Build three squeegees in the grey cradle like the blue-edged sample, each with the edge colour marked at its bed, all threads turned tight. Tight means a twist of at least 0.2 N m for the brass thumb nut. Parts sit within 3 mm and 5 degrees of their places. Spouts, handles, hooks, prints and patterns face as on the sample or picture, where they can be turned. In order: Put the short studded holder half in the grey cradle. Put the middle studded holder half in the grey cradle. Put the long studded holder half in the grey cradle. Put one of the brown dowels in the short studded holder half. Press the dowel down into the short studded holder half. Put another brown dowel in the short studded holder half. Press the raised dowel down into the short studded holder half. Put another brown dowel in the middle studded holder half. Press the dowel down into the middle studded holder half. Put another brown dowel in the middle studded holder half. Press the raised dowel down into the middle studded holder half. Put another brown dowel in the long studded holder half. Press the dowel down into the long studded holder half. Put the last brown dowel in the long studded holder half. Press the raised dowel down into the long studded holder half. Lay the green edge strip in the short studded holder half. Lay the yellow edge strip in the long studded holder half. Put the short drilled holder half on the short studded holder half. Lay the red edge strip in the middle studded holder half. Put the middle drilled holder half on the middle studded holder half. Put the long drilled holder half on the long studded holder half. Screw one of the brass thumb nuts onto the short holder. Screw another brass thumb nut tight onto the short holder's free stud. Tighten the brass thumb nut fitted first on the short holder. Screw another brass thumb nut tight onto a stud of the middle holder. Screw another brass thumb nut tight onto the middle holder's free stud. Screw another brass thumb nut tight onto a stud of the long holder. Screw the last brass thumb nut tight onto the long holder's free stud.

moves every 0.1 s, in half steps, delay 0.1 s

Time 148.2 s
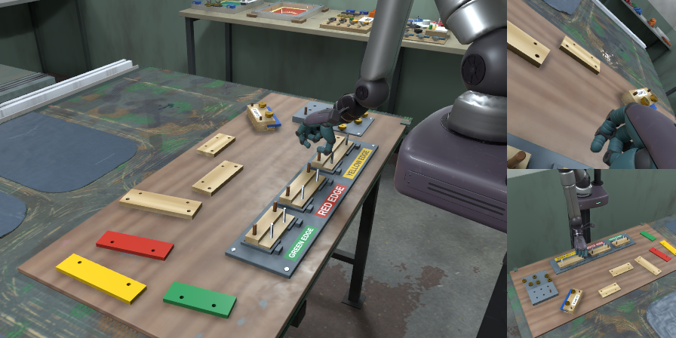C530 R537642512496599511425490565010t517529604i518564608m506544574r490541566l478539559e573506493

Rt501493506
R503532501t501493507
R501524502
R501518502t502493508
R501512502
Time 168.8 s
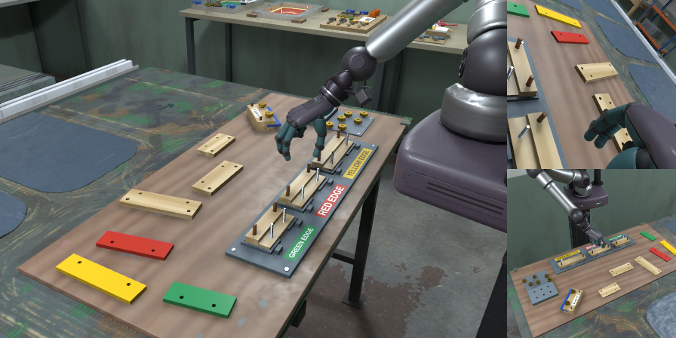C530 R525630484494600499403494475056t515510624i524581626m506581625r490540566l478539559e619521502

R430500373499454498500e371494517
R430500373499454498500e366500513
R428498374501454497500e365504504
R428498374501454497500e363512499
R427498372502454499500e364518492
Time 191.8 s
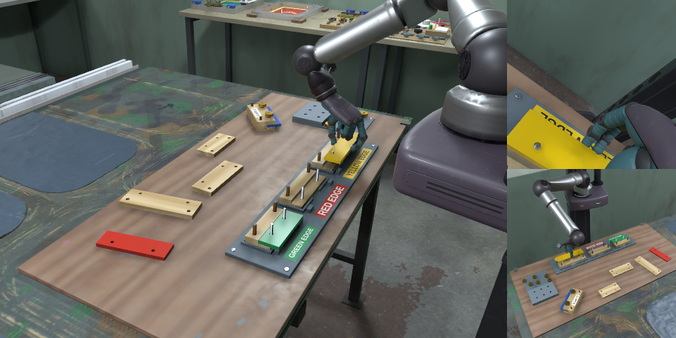C530 R559640520501600500587499450039t515518624i524572626m506573625r490543556l478542551e604542512

R500510500
R502512499
hold
R501504497
hold
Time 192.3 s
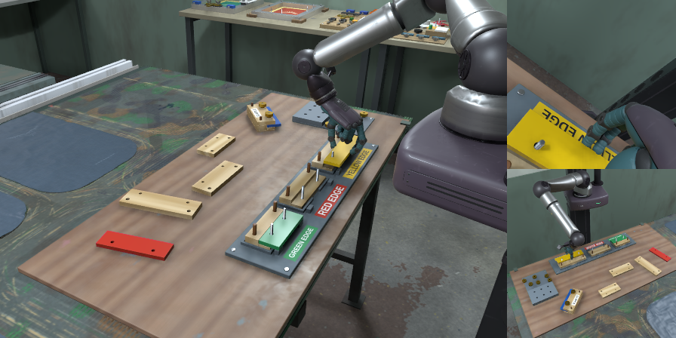C530 R559643520501600501587499450039t515518624i524572626m506573625r490543556l478542551e603543512

R501500497
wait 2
Rt501506499i500496499m500497499
Rt500499500i500499500m500499500
R501496497t500498500i500502500m500502500
Rt500497500i500505500m500505500
Rt500491500i500514499m500512500r500499502l500499501
Rt500490500i500515499m500513500r500500504l501497503
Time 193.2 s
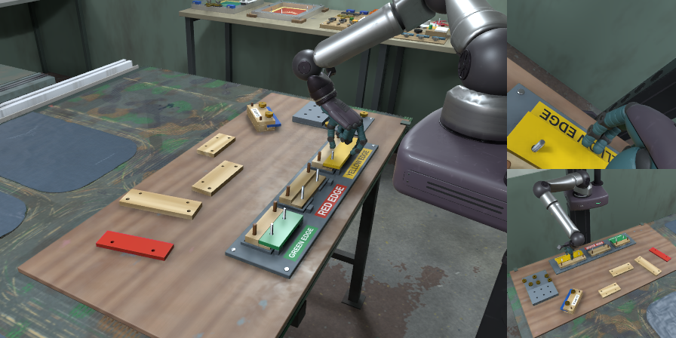C530 R559643520501600501587499450044t514515624i524574626m506575625r490543556l478542551e603543512

Ri500510500r500499504l500499504
Rt501497500r500498506l500499503
Rr500498505l500501504
Rr500499504l501499504
Rl501499504
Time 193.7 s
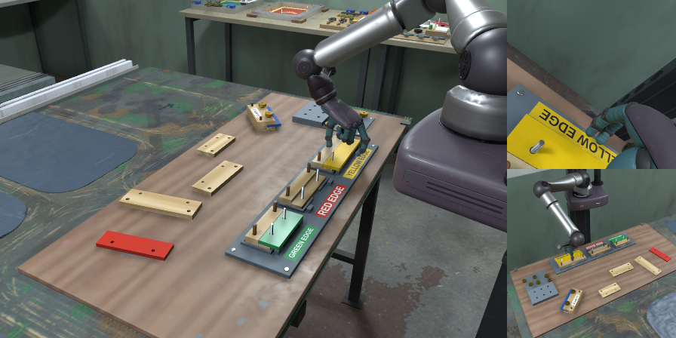C530 R559643520501600501587499450067t515505624i524588626m506587625r490541563l478540555e603543512

Rr500500502
R499488498e506502500
R497472499
R482450503500506500500
R454432510500514500500
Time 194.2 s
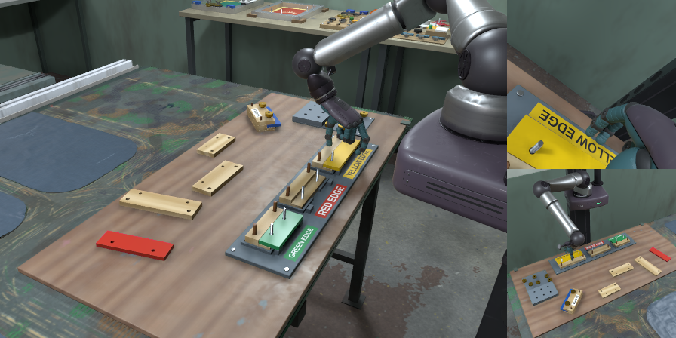C530 R559641520501600500587499450067t515505624i524588626m506587625r490540566l479539559e604543512

R427434518500536500500
R407454522500566500500e448514506
R402476524500592500500e458538509
R403490523499608503500
R408496523499614503500
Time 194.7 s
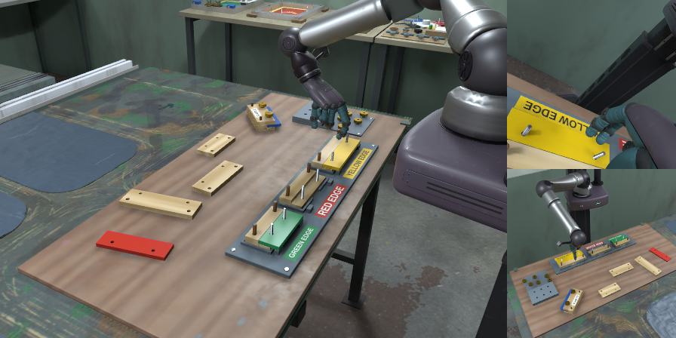C530 R545631523501600500568499427067t515505624i524588626m506587625r490540566l479539559e597542512

R408498523501616502500
R410498523500616500500
R410498523500616500500e507520501
R408498523501618502500e520514500
R408498523501618502500e523504499
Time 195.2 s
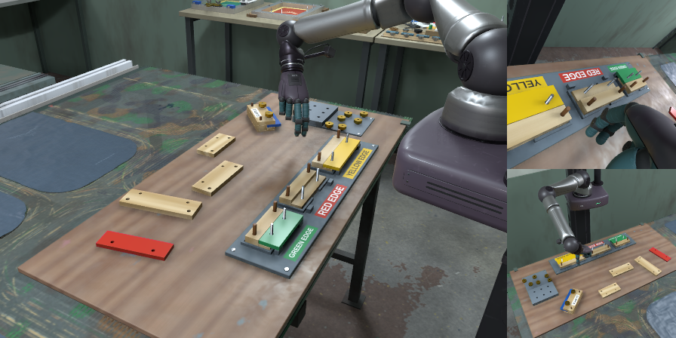C530 R527631528501600500496500400067t515505624i524588626m506587625r490540566l479539559e594549513

R408498523501618502500e527494497
R410498523501618502500e524482496
R410498523501618502500e516472496
R410498523501618502500
R410498523503618503500
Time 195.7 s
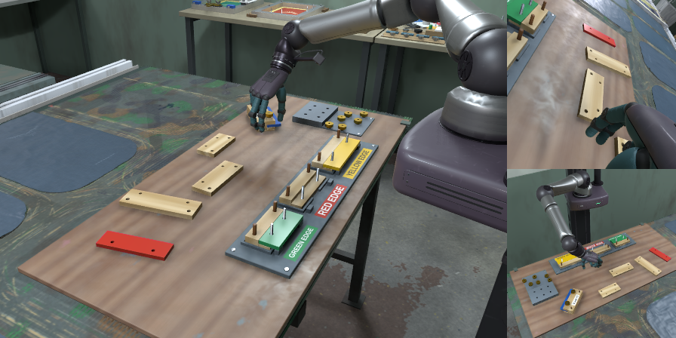C530 R508630532501600499425500434067t515505624i524588626m506587625r490540566l479539559e597547513

R410500523503618503500
R409500521503618501500
R407500522503616501500
R403502523503604503500
R401506527503584503500
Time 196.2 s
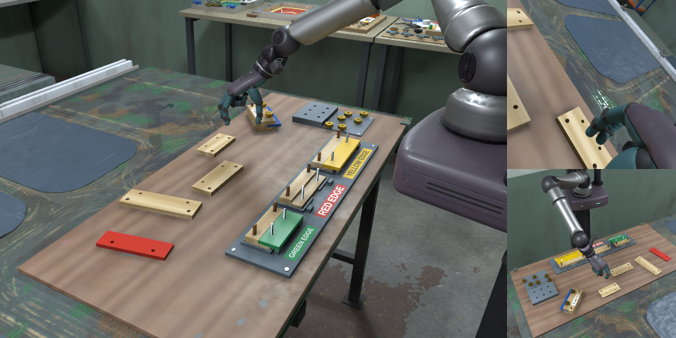C530 R490631537502600498400502509067t515505624i524588626m506587625r490540566l479539559e584531509

R411514526505558502500
R437524520505532502500
R463526511
hold
R496508502
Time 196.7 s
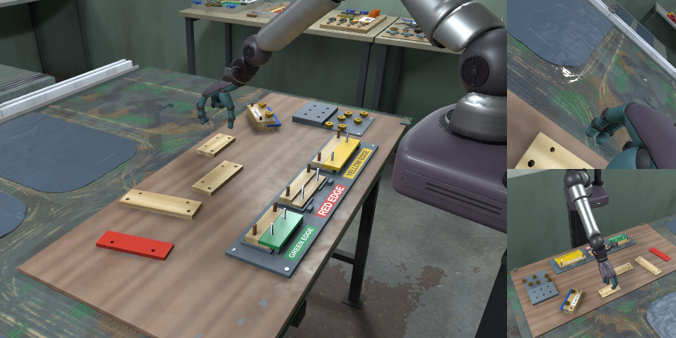C530 R473635541500600499412500547067t515505624i524588626m506587625r490540566l479539559e557525497

hold
hold
hold
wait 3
R504498500
hold
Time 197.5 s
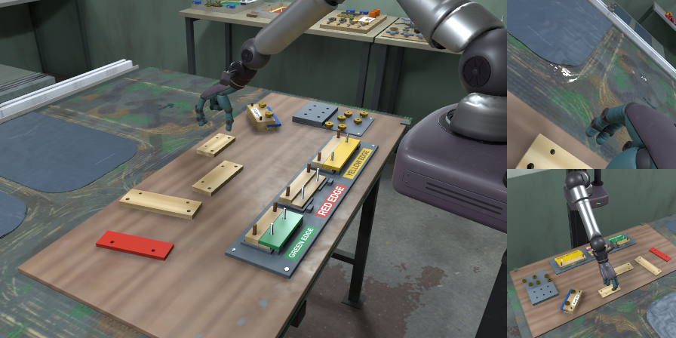C530 R473636541500600500412500547067t515505624i524588626m506587625r490540566l479539559e556526497

hold
hold
hold
R501520497
R501542497
R501564497
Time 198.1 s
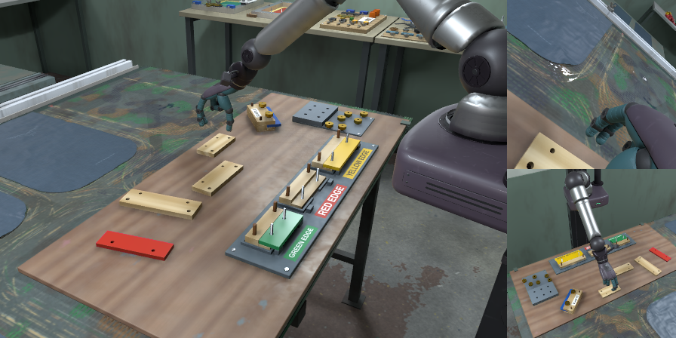C530 R473637541500600500412500547067t515505624i524588626m506587625r490540566l479539559e556526497

R500570500
R500562500
R501548497
R501526497
R501512497
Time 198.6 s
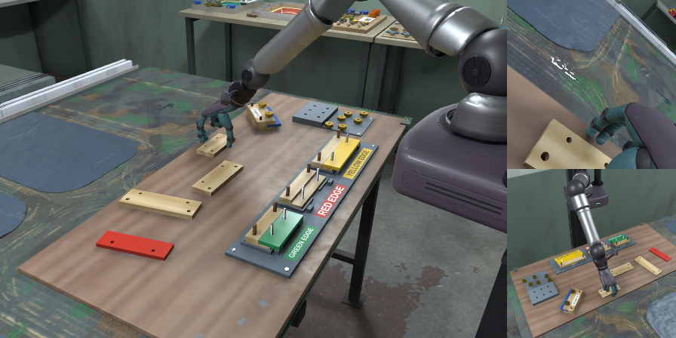C530 R473650541500600500412500547067t515505624i524588626m506587625r490540566l479539559e553535499

hold
hold
hold
Rt500506500i500497499m500495500
hold
Ri500496500m500495500
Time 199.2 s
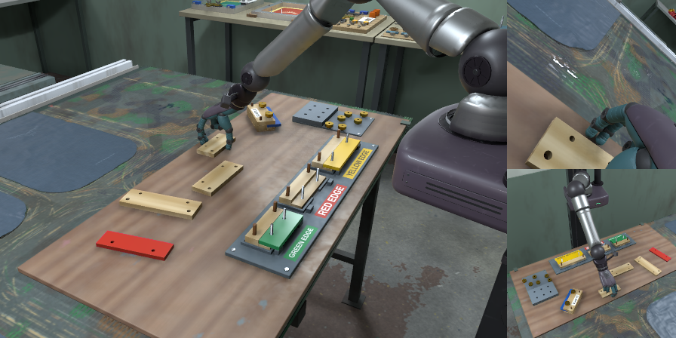C530 R473651541500600500412500547062t515508624i524586625m506585625r490540566l479539559e553536500

Rt500505500i500494500m500495500
Rm500495500
Rt500504500i500495500m500495500
Rt500501500i500499500m501500500
Rt500509499i500497500m500497499r500500499l500500499
Rt501517498i499493499m500493498r500500497l500500497
Rt501521497i499490499m500490498l501500497
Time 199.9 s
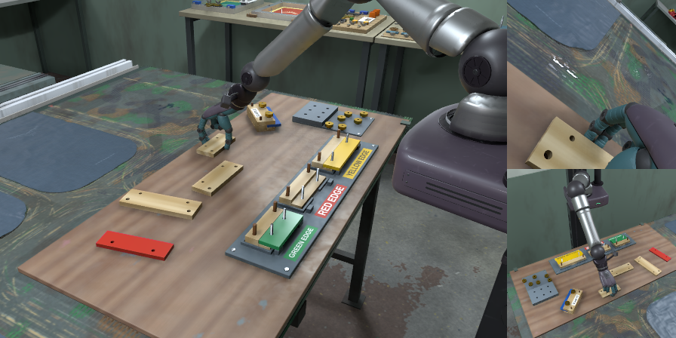C530 R473651541500600500412500547053t515512624i524580625m506580625r490540566l479539559e553536500

R502496499r500500497
R502478499t501521497i499489499m500489498r500500497l501501498
R502456499l500500498
R502422495r500500497l500500498
R506396484500496500500r500500497l500500498
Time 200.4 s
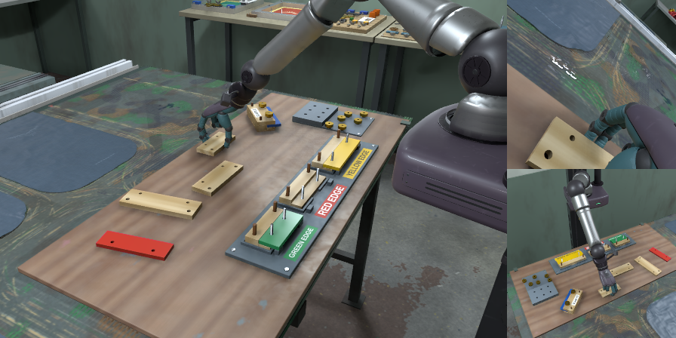C530 R473649541500600500412500547051t515513624i524579625m506579625r490540561l479540555e553534499

R517398452500482500500
R527418419500460500500r500501497l500501498
R537452396497432499500
R537474387497410499500
R538486389498394501500r499501499l500501499
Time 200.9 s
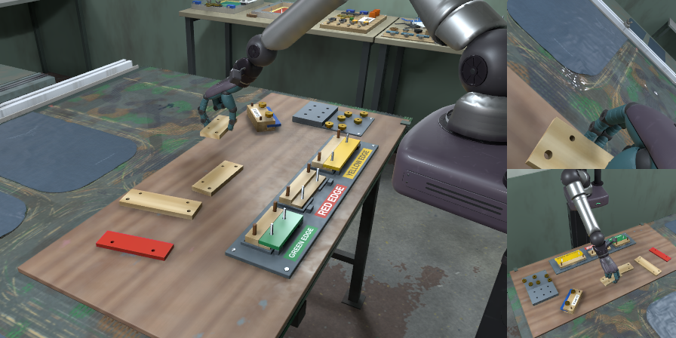C530 R476632531500600500405500531051t515513624i524579625m506579625r491541557l479540552e564521499

R537490391499386503500
R537492391500384504500
R537494391499382503500r500501499l500501499
R536496389499382503500
R535498388498382501500
